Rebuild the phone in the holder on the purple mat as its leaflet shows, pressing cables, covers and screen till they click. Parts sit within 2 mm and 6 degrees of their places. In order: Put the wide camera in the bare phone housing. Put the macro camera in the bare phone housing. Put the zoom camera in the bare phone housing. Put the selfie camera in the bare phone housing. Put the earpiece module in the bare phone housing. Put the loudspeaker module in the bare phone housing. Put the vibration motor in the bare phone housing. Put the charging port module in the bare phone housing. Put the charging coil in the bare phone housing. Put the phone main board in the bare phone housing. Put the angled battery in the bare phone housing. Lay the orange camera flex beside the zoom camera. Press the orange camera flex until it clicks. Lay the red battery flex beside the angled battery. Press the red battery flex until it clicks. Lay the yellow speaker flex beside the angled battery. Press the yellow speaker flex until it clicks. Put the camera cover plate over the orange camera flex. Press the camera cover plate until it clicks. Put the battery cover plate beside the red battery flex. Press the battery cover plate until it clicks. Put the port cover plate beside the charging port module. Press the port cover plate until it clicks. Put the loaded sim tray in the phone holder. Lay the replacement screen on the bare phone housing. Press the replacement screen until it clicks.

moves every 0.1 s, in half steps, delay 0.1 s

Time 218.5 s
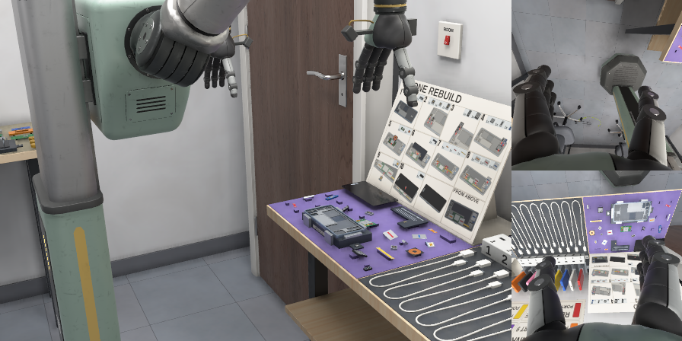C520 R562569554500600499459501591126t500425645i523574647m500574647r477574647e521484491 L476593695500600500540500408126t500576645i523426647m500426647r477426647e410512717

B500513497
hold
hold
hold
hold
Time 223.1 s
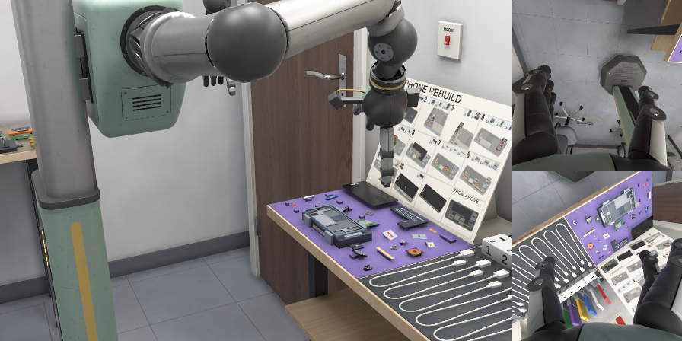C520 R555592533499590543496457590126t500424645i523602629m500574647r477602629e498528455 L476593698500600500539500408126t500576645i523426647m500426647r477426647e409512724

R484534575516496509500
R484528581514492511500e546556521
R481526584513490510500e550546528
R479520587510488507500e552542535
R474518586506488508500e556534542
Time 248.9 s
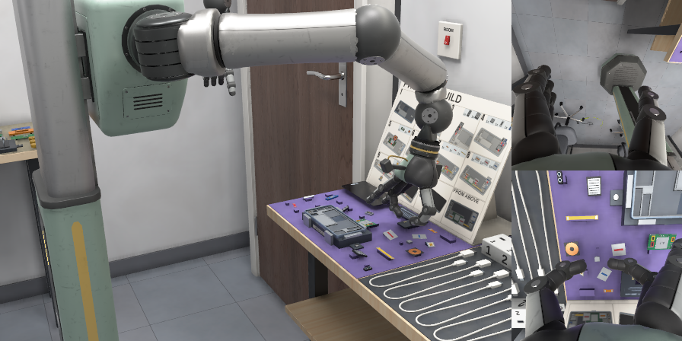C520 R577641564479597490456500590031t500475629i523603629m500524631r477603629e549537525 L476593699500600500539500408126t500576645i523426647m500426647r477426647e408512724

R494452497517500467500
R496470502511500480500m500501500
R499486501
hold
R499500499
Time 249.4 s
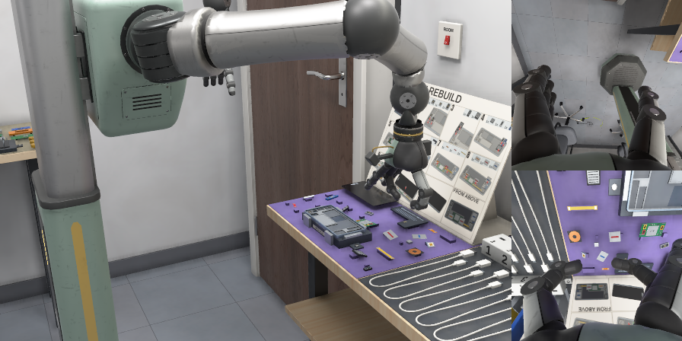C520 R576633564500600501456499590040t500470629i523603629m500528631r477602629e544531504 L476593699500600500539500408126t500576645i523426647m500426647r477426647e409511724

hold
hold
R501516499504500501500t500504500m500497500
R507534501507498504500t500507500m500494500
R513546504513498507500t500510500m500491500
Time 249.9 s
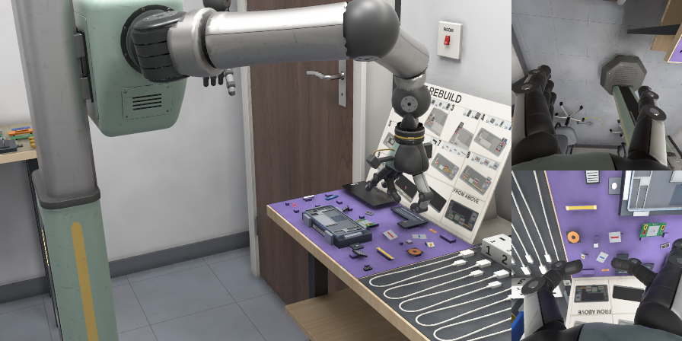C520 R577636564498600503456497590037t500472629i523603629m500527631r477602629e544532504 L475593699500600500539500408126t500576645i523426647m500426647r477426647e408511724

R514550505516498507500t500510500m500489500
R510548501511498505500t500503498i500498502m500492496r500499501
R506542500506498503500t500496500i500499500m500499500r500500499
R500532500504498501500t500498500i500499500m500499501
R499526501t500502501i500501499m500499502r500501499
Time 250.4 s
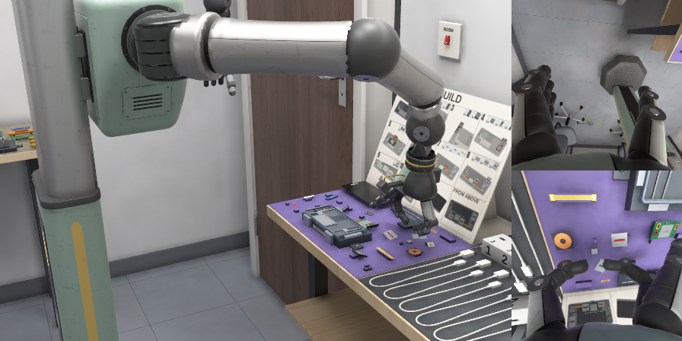C520 R580648565493599512455486588021t500478629i523601630m500517630r477601631e545540505 L476593698500600500539500408126t500576645i523426647m500426647r477426647e408512724

R499514499t500505500
Rt500508496i500499501m500489494r500502498
Rt500514492i500495504m500479486r500499501
Rt500501500i500501500m500502501r500503497
hold
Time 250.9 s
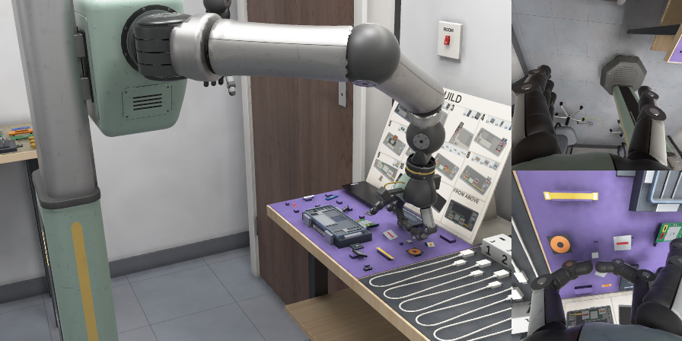C520 R580651565493599512454486588000t500488625i523600631m500503623r477599633e545543505 L476593699500600500539500408126t500576645i523426647m500426647r477426647e408512724

hold
hold
Rt500499501r500504496
hold
hold
R499510499500502500500
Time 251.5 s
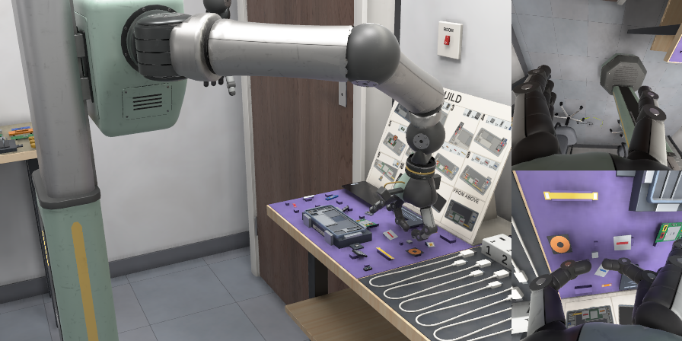C520 R580651566493599512454486588014t500483629i523603629m500515630r477600632e545543505 L476593699500600500539500408126t500576645i523426647m500426647r477426647e408512724

R500522500
R499522501500502500500
R497516500e500504508
R499508499
hold
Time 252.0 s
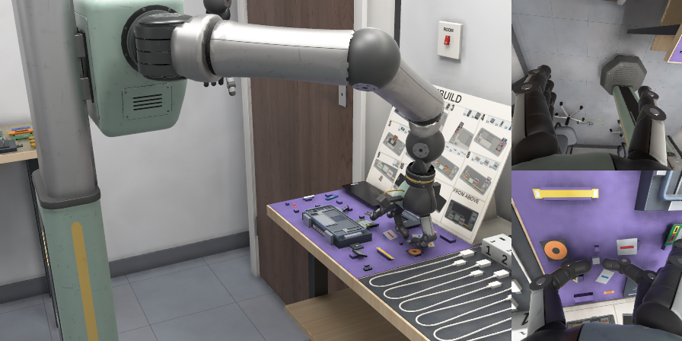C520 R580656566493599512456486589014t500483629i523603629m500515630r477600632e545545507 L476593699500600500539500408126t500576645i523426647m500426647r477426647e408512724

hold
Rt500502500m500499500r500503497
Rt500505500m500495500
Rt500505500
Rt500504500m500495500
Rt500504500m500495500
Rt500499500m500499500
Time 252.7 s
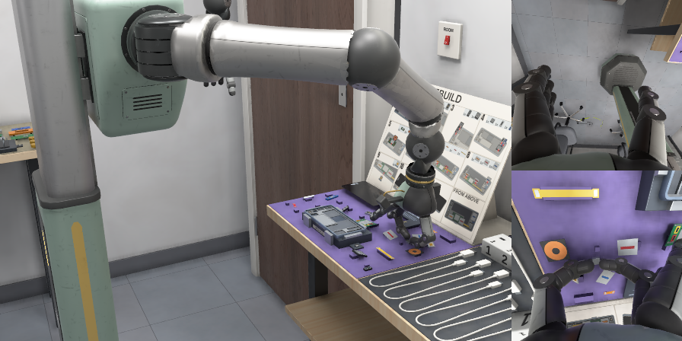C520 R580656566493599512456486589005t500488629i523603629m500510631r477599632e545545507 L476593699500600500539500408126t500576645i523426647m500426647r477426647e408512724

Rt500500499i500497503m500497498r500502498
Ri500494505m500497497r500500499
Rt500502499i500494505m500496498r500499501
R499494499r500499500
R499490499i500495504m500497499
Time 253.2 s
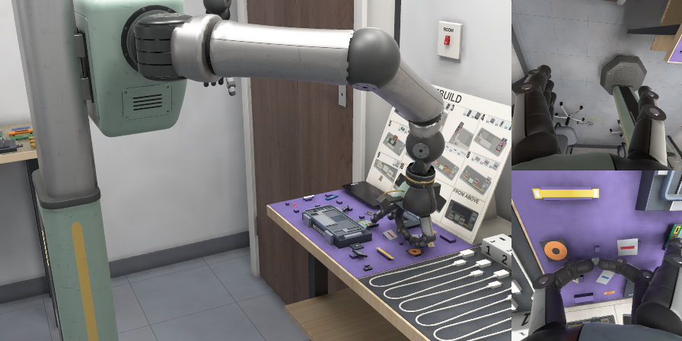C520 R580656566493599512456486589005t500487629i523598633m500509630r477596635e545545507 L476593699500600500539500408126t500576645i523426647m500426647r477426647e408512724

R499486499i500495504r500499500
R497484500r500496503
R497482500
R499482499
R499488499
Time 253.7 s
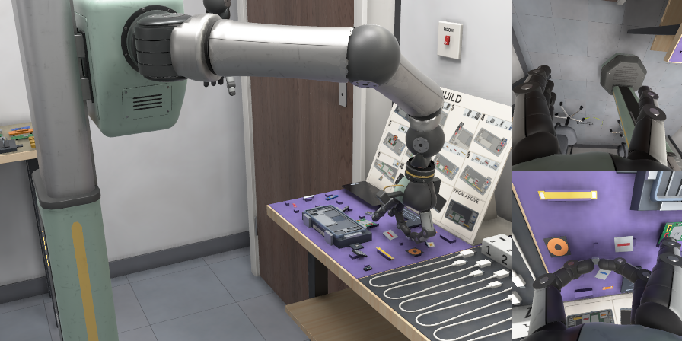C520 R580653566493599512456486589005t500487629i523593637m500509631r477593637e545543506 L476593699500600500539500408126t500576645i523426647m500426647r477426647e408512724

hold
hold
hold
R481490488500480500500
R461480474500456500500
R447482463500438500500
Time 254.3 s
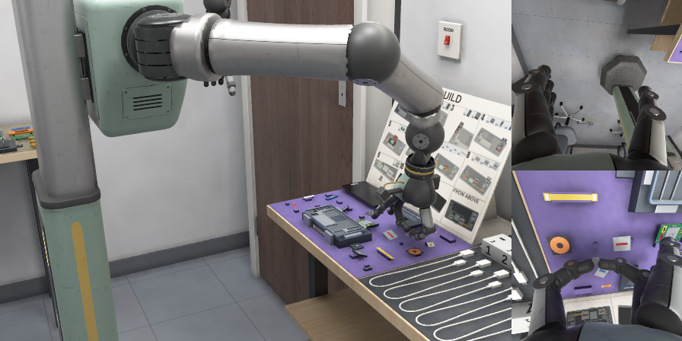C520 R578651565492599512451486586005t500487629i523592637m500509631r477592638e545542505 L476593699500600500539500408126t500576645i523426647m500426647r477426647e408512724

R438492458500428500500e491474472
R434498454500422500500
R434502457500422500500e486498471
R434508457499424501500e488508469
R439512459499430501500e489510476
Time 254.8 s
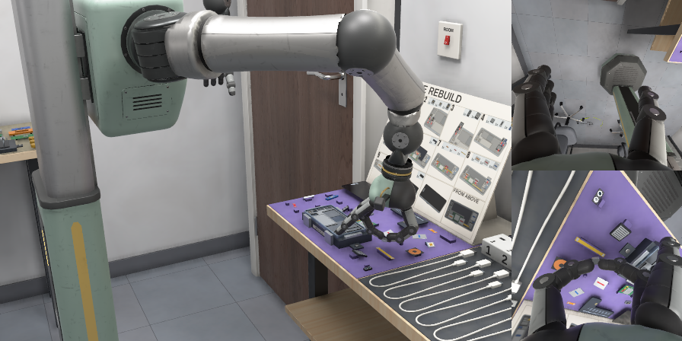C520 R562649554487599505408486536005t500487629i523592637m500509631r477592638e541537495 L476593699500600500539500408126t500576645i523426647m500426647r477426647e408511724

R449516466500440500500e489516479
R461520474500454500500e494518486
R474522484499470501500
R486518492499486501500
R494510497500494500500
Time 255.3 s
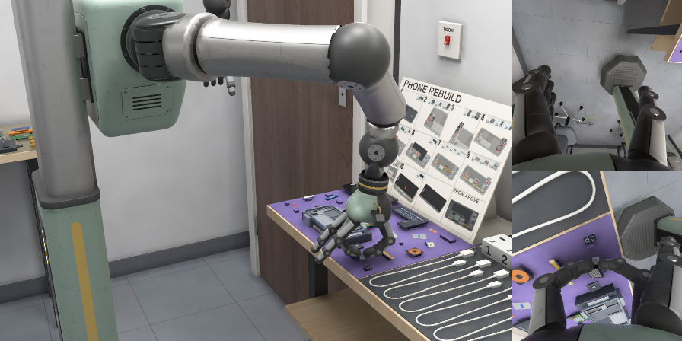C520 R550654545486599498402486487005t500487629i523592637m500509631r477592638e538541490 L475593698500600500539500408126t500576645i523426647m500426647r477426647e409512724

hold
hold
hold
R497502500
R497504500
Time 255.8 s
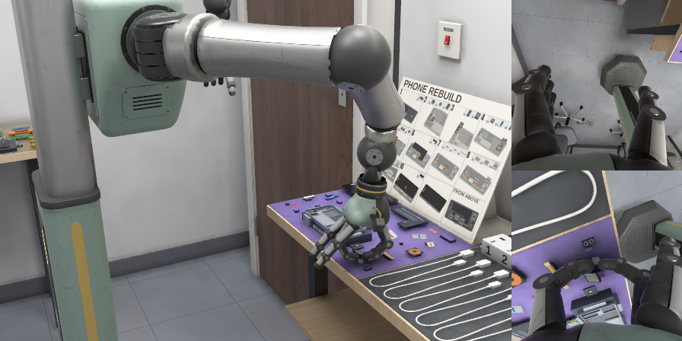C520 R549655545486599497402485485005t500487629i523592637m500509631r477592638e538541491 L476593699500600500539500408126t500576645i523426647m500426647r477426647e409511724

hold
hold
R500498500501500499500
hold
Rm500498499r500499500
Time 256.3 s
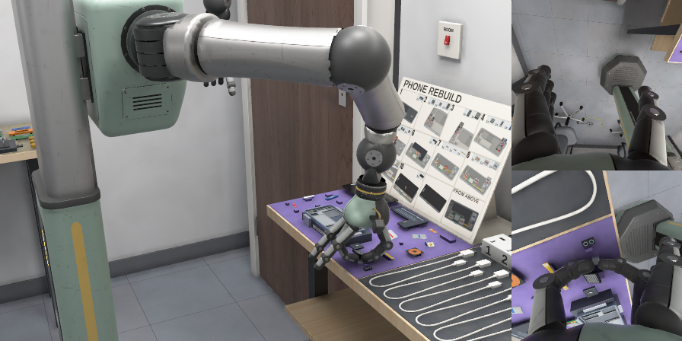C520 R549656545486599498402486485005t500487629i523592637m500509631r477592638e538541491 L476593699500600500539500408126t500576645i523426647m500426647r477426647e409511724

Rt500501500m500499500r500499500
Rt500499500m500501500r500501500
hold
Rt500498500m500502500
Rt500496500i500504497m500505500r500503497
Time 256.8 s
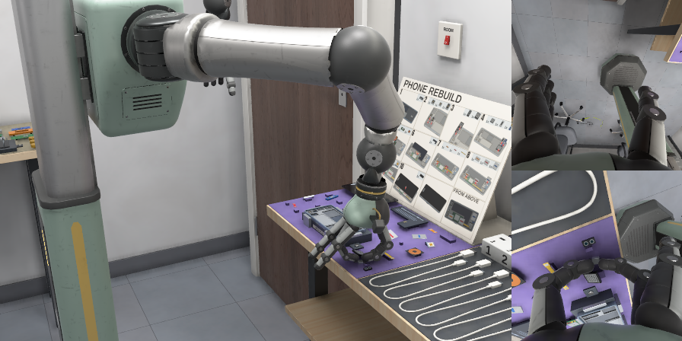C520 R549656545486599498402486485006t500487629i523592637m500510631r477593637e538541490 L476593699500600500539500408126t500576645i523426647m500426647r477426647e409511724

Rt500496500i500507494m500506500r500507495
Ri500508494r500508493
Ri500506495m500502500r500508493
Ri500504497r500507494
Ri500502498
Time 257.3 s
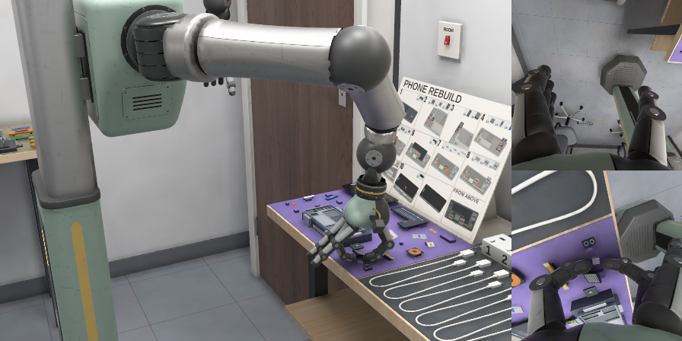C520 R549656545486599498402486485015t500483629i523601631m500516631r477597634e538541490 L476593699500600500539500408126t500576645i523426647m500426647r477426647e409511724

Rr500503497
R499500499501500501500i500501499r500503497
R498500496511500502500
R498498496524500504500r500503498
R498498493530500503500
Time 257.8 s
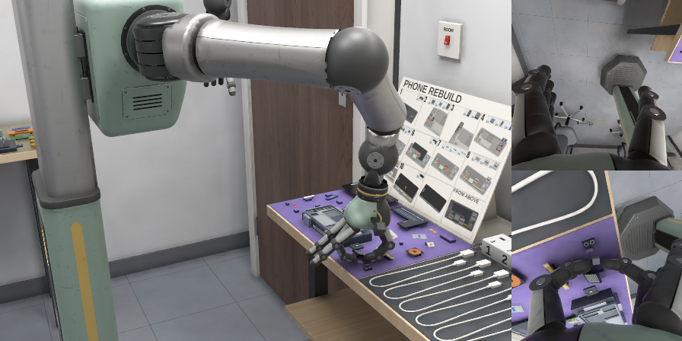C520 R549656545485599504402485484016t500482629i523603629m500516631r477599632e537542488 L476593699500600500539500408126t500576645i523426647m500426647r477426647e409511724

R498498493530500503500r500503497
R500498494530500503500r500502498
R501500496530500503500
R501500496530500503500
R498500496530500506500
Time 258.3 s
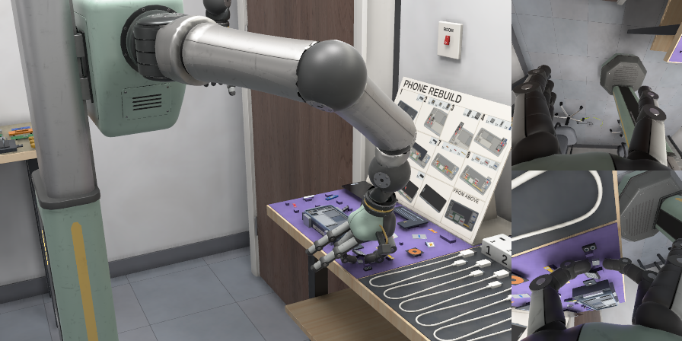C520 R549656545481593531403487480016t500483629i523603629m500516631r477603629e527544475 L476593698500600500539500408126t500576645i523426647m500426647r477426647e409511724

R498500496530500506500
R500500494527500503500
R498500496517500502500
hold
Rt500499500
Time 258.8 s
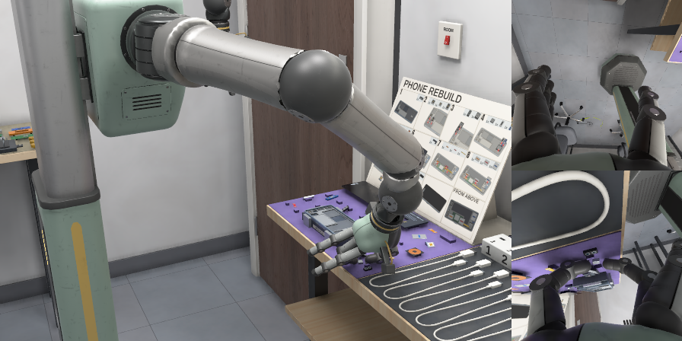C520 R549655544478584550403488477016t500483629i523603629m500516631r477603629e521546469 L476593698500600500539500408126t500576645i523426647m500426647r477426647e409511724

hold
hold
hold
R499500501499498501500
hold
hold
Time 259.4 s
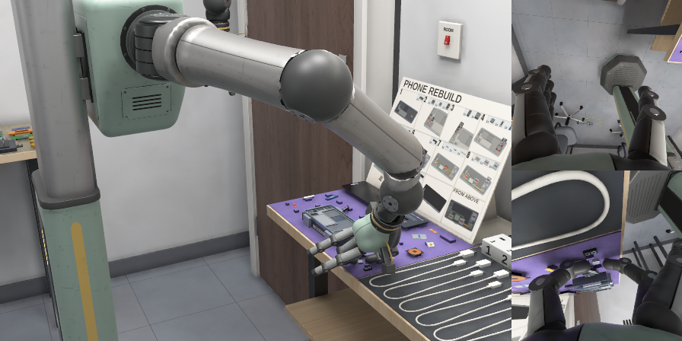C520 R549655544477584549404487476016t500482628i523603629m500516631r477603629e521546469 L476593698500600500539500408126t500576645i523426647m500426647r477426647e409511724

hold
Rt500499501
R499502499
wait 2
Rt500502501m500496500
Rt500504501m500495500
Rt500504501m500495500
Rt500504501m500495500
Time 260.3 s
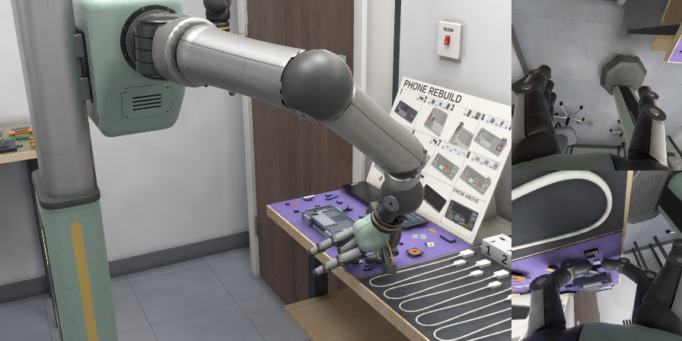C520 R550655544477584549404488476012t500484628i523603629m500513631r477603629e522546470 L476593699500600500539500408126t500576645i523426647m500426647r477426647e409511724

Rt500504500m500495499
Rt500504500m500494499
Rt500499500m500499499
R494502500t500501499i500497503m500496498r500497502
R494500500i500494505r500494505
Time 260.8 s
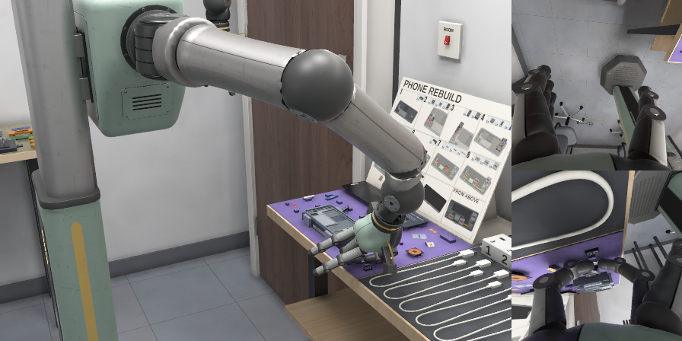C520 R550655544477584549404488476005t500487629i523603629m500509632r477603629e522546470 L476593698500600500539500408126t500576645i523426647m500426647r477426647e409511724

R496496499t500502499m500496498r500494505
R497494500493500499500i500496503
R497492503479498496500i500495503r500495504
R497490506467498494500i500495504r500495504
R499492504463498493500
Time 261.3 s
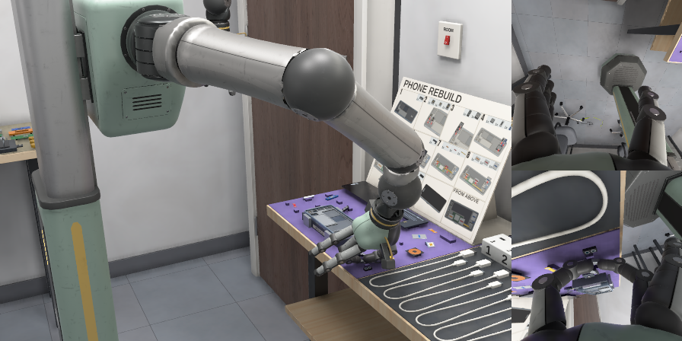C520 R549655544478588543404487477005t500486629i523595635m500508631r477595635e523545470 L476593698500600500539500408126t500576645i523426647m500426647r477426647e409511724

R497494503463500493500e544482544
R499494504464500494500
R499494504464500494500i500500499
R497498503462500494500
R497500503463500493500i500499500
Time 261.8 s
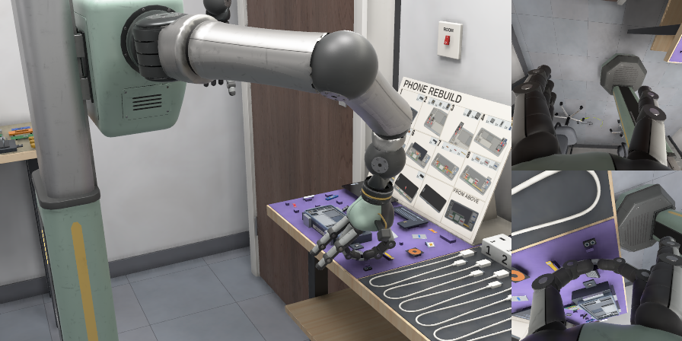C520 R549654545483598511403486481005t500486629i523592638m500508631r477592638e533541482 L476593698500600500539500408126t500576645i523426647m500426647r477426647e409511724

R497500503464500494500
R497498503463500495500
R497498503464500494500
R497500503463500493500
R497502503463500493500e532502612
